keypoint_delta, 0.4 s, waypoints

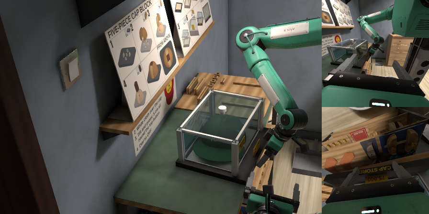R 302 993 1227, -40 89 22, -48 0 -88, 100. L 243 796 861, 33 6 94, 93 14 -33, 110. Base. Camera 1810, -5 52 85, 100 9 0

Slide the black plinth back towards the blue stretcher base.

R463501516497498502496498503 L499500500501500501501500501 B500500500
